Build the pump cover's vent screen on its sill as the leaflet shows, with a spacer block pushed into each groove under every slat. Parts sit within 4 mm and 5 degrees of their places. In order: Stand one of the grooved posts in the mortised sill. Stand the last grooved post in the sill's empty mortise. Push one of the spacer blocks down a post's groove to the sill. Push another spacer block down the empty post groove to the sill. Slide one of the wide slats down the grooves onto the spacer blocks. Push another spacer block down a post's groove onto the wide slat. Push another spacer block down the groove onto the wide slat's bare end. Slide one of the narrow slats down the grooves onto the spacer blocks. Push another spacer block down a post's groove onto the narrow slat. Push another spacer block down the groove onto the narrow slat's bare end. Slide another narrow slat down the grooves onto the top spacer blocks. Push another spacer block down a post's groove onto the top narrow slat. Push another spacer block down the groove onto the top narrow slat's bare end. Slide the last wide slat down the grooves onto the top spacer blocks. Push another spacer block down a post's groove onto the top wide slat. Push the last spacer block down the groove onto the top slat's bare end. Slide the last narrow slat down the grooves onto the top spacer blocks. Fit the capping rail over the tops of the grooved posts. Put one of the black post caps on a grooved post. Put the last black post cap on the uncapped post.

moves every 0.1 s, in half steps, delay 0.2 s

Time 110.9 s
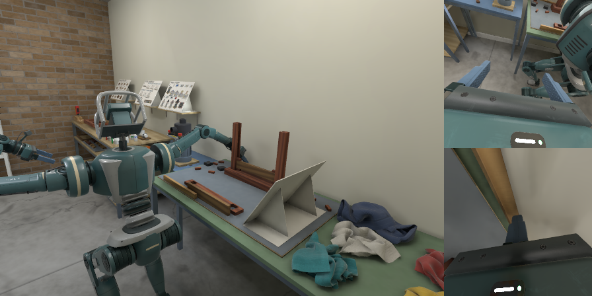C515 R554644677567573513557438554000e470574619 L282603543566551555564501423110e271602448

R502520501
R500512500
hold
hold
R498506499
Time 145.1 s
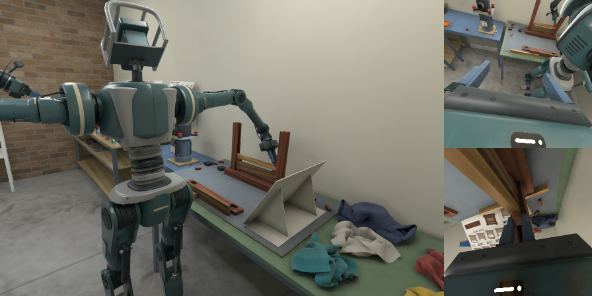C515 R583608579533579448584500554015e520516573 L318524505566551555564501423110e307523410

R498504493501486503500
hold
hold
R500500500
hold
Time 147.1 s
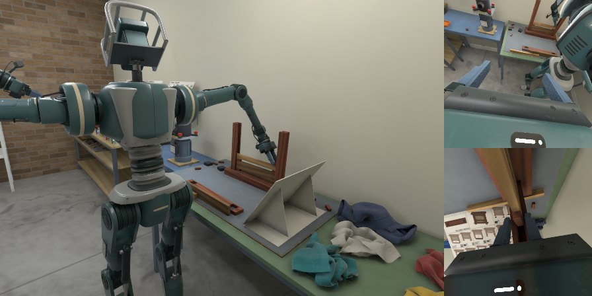C515 R582608577542579455573500568030e520509570 L318524505566551555564501423110e307523410

R411486531500472500500
R404508533500468500504
R403520535499464502500e487484507
R403524535499460502500e493498508
R403524535500458500500
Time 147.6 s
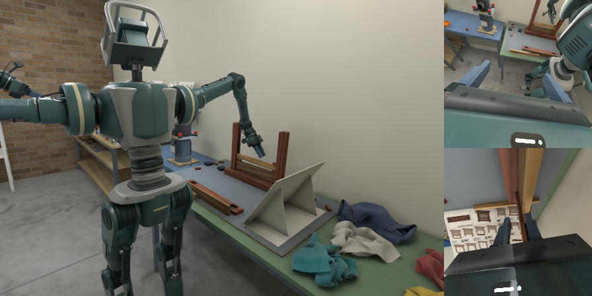C515 R563602586551579464558499581034e516497569 L317524505566551555564501423110e307523410

R403524537500458500500
R402524539500456500500
R403524541500456500500
R402522545500456500500
R404520547500458500500
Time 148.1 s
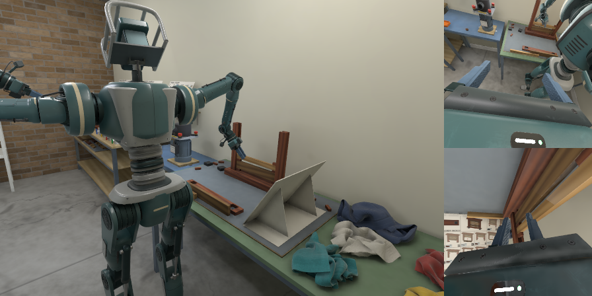C515 R539608595560579484526500597034e515498573 L318524505566551555564501423110e307523410

R405520548500460500500
R407518551500460500500
R406516554500462500500
R405514556500466500500
R409512557500476500500
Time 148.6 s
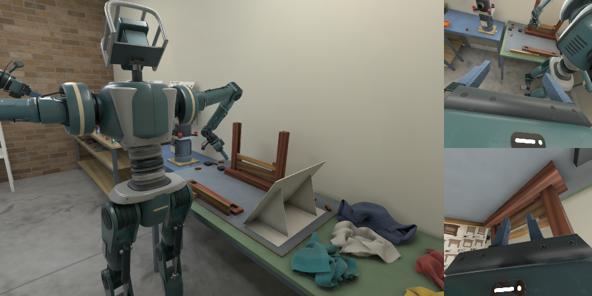C515 R511614610561578510483500598034e515512578 L318524505566551555564501423110e307523410

R409510557500486500500
R411508558502494501500
R410510560
R414510561
R414512561500498500500
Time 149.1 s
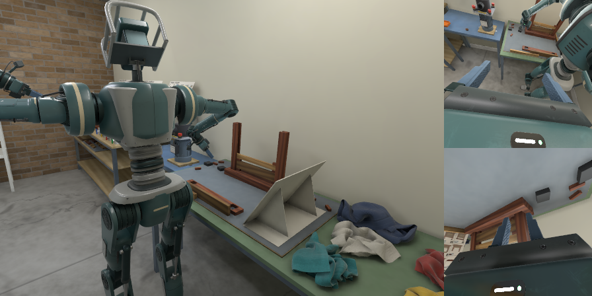C515 R485617625558578522464501593034e510536584 L318524505566551555564501423110e307523410

R414518561
R416528560
R426544557
R440560551502498501500
R474572538
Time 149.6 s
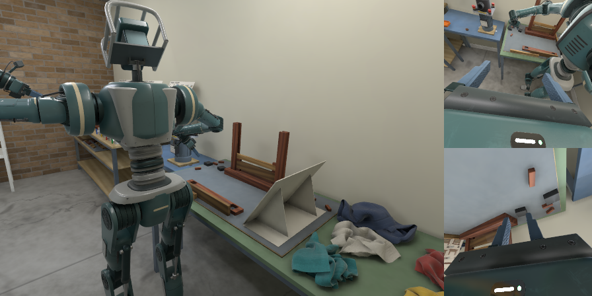C515 R463622642558579521465501593034e490559590 L318524505566551555564501423110e307523410

R505576525
R521564515
R520548508
R513526504
hold
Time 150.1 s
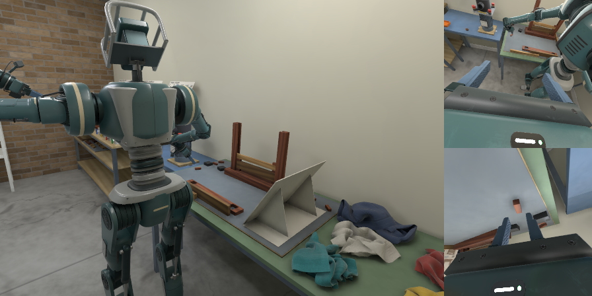C515 R457640650558578521464501593034e474568591 L318524505566551555564501423110e307523410

hold
hold
hold
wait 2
R507516504
R515532507500502500500
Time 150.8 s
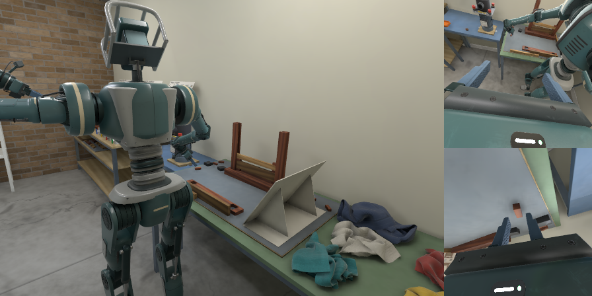C515 R458643651558579522464501593034e474569590 L318524505566551555564501423110e307523410

R515536505
R513528506500502500500e487500502
R505516504
R501504503
hold
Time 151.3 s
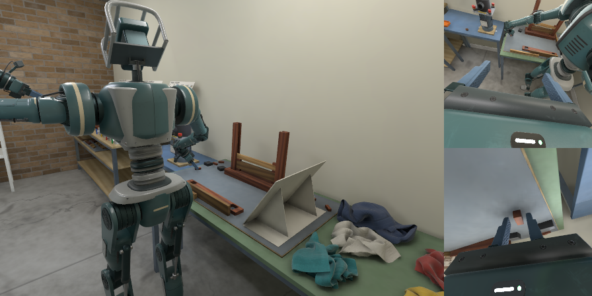C515 R462650652558579521465501594034e471570590 L318524505566551555564501423110e307523410

R501500498500500500466
R500500500
hold
hold
hold
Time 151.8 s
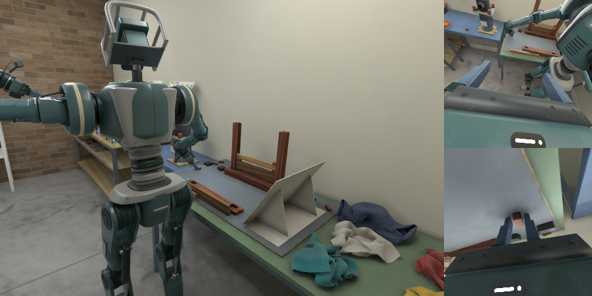C515 R462650652558579521465501594021e470570590 L318524505566551555564501423110e307523410

hold
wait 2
R500474500
R500446500
R501420504
R500406508500498500500
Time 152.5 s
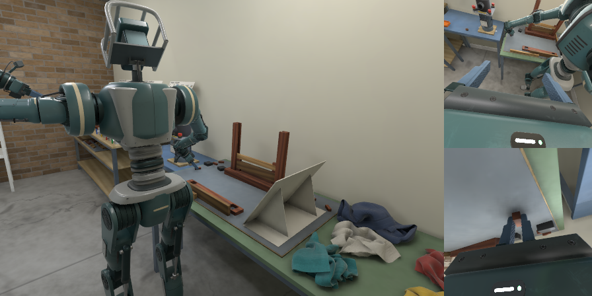C515 R462648652558578521465501594015e472569590 L318524505566551555564501423110e307523410

R499396510500492500500
R499394510498484499500
R503394511498474499500
R505394510500464500500
R507394511500458500500
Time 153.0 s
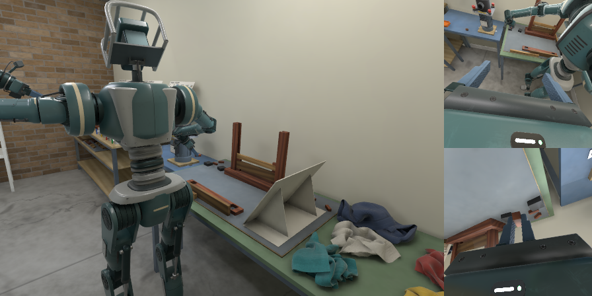C515 R461623654556579525459500591015e484558593 L318524505566551555564501423110e307523410

R510394509500456500500
R515396507501452498500
R517396505501450498500
R525400501500448500500
R532402499499448502500
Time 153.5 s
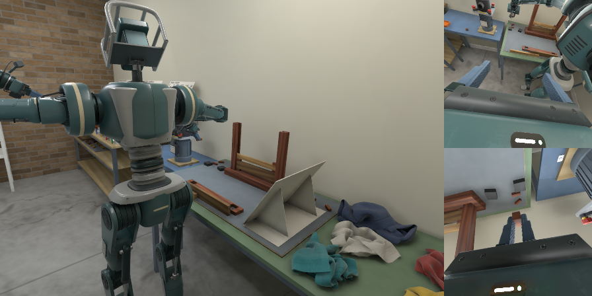C515 R463594657543579545427501568015e501541590 L318524505566551555564501423110e307523410

R540406494500446500500
R548412488500446500500
R558420482498446499500e553402403
R564426476498444499500e545422395
R570434470500444500500e538442390
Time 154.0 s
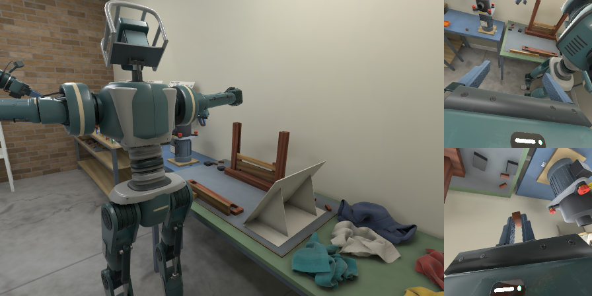C515 R472568656517579559403502525015e519514574 L318524505566551555564501423110e307523410

R576442465500446500500e532466397
R579450462500448500500e530498409
R582456459500448500500e528524423
R584466453498450499500e526544437
R583472448498452499500
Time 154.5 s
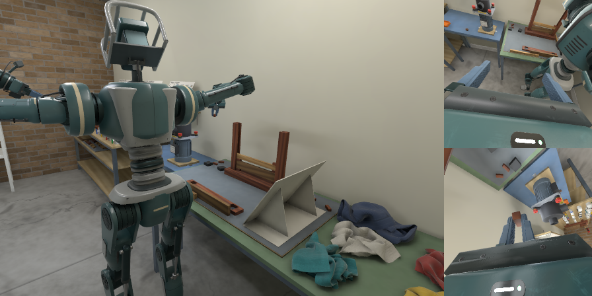C515 R492551647487580559403502475015e529502546 L318524505566551555564501423110e307523410

R586478447500456500500
R588484448501460498500
R590494446499470497500
R589508448499482497500
R586530453498490499500
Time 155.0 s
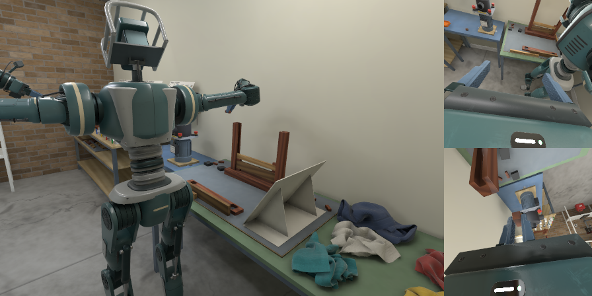C515 R512544634465580549419501441015e534512533 L318524505566551555564501423110e307523410

R580550460
R566572470
R550590480499502497500e504542489
R535600490
R522604496
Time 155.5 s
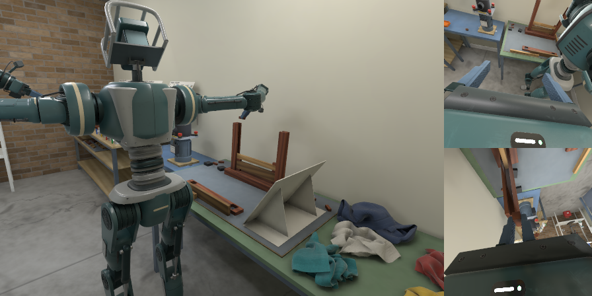C515 R536554620459580543428500431015e535519527 L318524505566551555564501423110e307523410

R510606501
R503604505500502500500
R497600510
R495592509e497546518
R496572507
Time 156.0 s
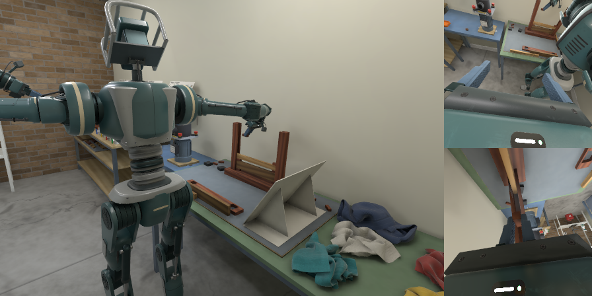C515 R542582619459581543427500432015e535531527 L318524505566551555564501423110e307523410

R496550505
R497526503
hold
hold
hold
